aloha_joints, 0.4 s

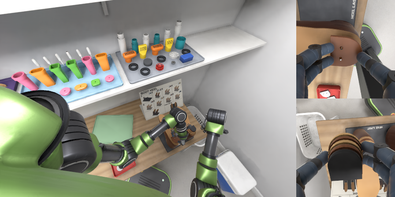R joints -4 3 115 152 88 40, 510 -242 1101, 0 0 -100, -74 68 0, 46, tips 0 -32 145, 12 31 146, -12 32 146. L joints -34 7 99 42 -107 95, 385 -72 1041, 0 0 -100, -67 -74 0, 35, tips 0 26 146, 12 -26 147, -12 -26 147. Torso joints 832. Base. Head 22 54. Camera 101 26 1828, 54 22 -81, 37 -93 0
[-0.600, 0.127, 1.722, 0.729, -1.867, 1.657, 0.28, 0.000, 0.026, 0.146, 0.012, -0.026, 0.147, -0.012, -0.026, 0.147, -0.073, 0.046, 2.002, 2.652, 1.531, 0.703, 0.37, 0.000, -0.032, 0.145, 0.012, 0.031, 0.146, -0.012, 0.032, 0.146, 0.832, 0.000, 0.000, 0.000, 0.380, 0.948]

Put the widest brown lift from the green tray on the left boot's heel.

[-0.601, 0.121, 1.691, 0.722, -1.840, 1.632, 0.16, 0.000, 0.007, 0.139, 0.012, -0.011, 0.143, -0.012, -0.011, 0.143, -0.074, 0.046, 2.003, 2.652, 1.531, 0.703, 0.25, 0.000, -0.017, 0.142, 0.012, 0.018, 0.143, -0.012, 0.018, 0.143, 0.832, 0.000, 0.000, 0.000, 0.377, 0.948]
